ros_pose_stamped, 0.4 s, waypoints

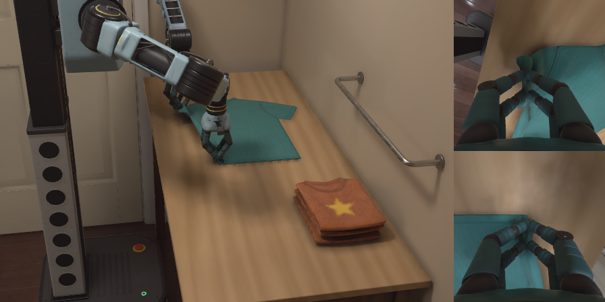R 373 -138 815, 0 0 -100, -100 0 0, 0, tips 19 -10 130, 19 6 131, -19 3 130, -19 -13 130. L 305 152 841, 0 0 -100, 89 45 0, 0, tips 18 2 130, 19 -13 130, -19 -11 130, -19 4 130. Base. Camera 88 -1632 1732, 18 84 -52, 98 -19 3
right_pose: {position: {x: 0.3734, y: -0.1379, z: 0.8153}, orientation: {x: -0.706, y: 0.708, z: -0.001, w: 0.001}}
right_gripper: {position: 0.0000}
right_thumb: {thumb_x: 0.0187, thumb_y: -0.0100, thumb_z: 0.1304}
right_index: {index_x: 0.0186, index_y: 0.0058, index_z: 0.1309}
right_middle: {middle_x: -0.0186, middle_y: 0.0026, middle_z: 0.1305}
right_ring: {ring_x: -0.0186, ring_y: -0.0133, ring_z: 0.1301}
left_pose: {position: {x: 0.3047, y: 0.1521, z: 0.8412}, orientation: {x: -0.525, y: -0.851, z: 0.001, w: 0.000}}
left_gripper: {position: 0.0000}
left_thumb: {thumb_x: 0.0182, thumb_y: 0.0021, thumb_z: 0.1304}
left_index: {index_x: 0.0186, index_y: -0.0133, index_z: 0.1301}
left_middle: {middle_x: -0.0186, middle_y: -0.0110, middle_z: 0.1296}
left_ring: {ring_x: -0.0186, ring_y: 0.0037, ring_z: 0.1297}
base: {forward: 0.0000, left: 0.0000, turn_left: 0.000}

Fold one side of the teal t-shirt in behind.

right_pose: {position: {x: 0.3690, y: -0.1381, z: 0.8134}, orientation: {x: -0.705, y: 0.710, z: 0.002, w: 0.002}}
right_thumb: {thumb_x: 0.0186, thumb_y: 0.0150, thumb_z: 0.1158}
right_index: {index_x: 0.0186, index_y: -0.0293, index_z: 0.1044}
right_middle: {middle_x: -0.0186, middle_y: -0.0298, middle_z: 0.1049}
right_ring: {ring_x: -0.0186, ring_y: 0.0204, ring_z: 0.1085}
left_pose: {position: {x: 0.2897, y: 0.1510, z: 0.8319}, orientation: {x: -0.507, y: -0.862, z: 0.002, w: 0.000}}
left_thumb: {thumb_x: 0.0186, thumb_y: -0.0209, thumb_z: 0.1149}
left_index: {index_x: 0.0186, index_y: 0.0216, index_z: 0.1086}
left_middle: {middle_x: -0.0186, middle_y: 0.0211, middle_z: 0.1088}
left_ring: {ring_x: -0.0186, ring_y: -0.0274, ring_z: 0.1059}
base: {forward: 0.0000, left: -0.0001, turn_left: 0.000}
